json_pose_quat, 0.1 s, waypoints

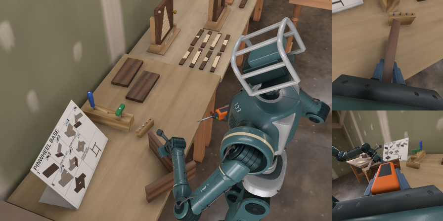R 212 -235 977, 72 69 -1, 69 -72 0, 42. L 437 30 890, 46 -35 -82, -59 -80 1, 22. Base. Camera 22 1015 2240, 26 -65 -71, -93 -36 -2
{"right": {"position": [0.212, -0.235, 0.977], "rotation": [0.262, -0.659, -0.264, -0.654], "gripper": 0.042}, "left": {"position": [0.437, 0.030, 0.890], "rotation": [0.097, 0.906, -0.297, 0.284], "gripper": 0.022}, "base": [0.000, 0.000, 0.000]}

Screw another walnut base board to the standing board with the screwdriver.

{"right": {"position": [0.211, -0.234, 0.977], "rotation": [0.261, -0.658, -0.264, -0.655], "gripper": 0.032}, "left": {"position": [0.418, 0.033, 0.891], "rotation": [0.127, 0.879, -0.369, 0.274], "gripper": 0.000}, "base": [0.000, -0.001, 0.000]}
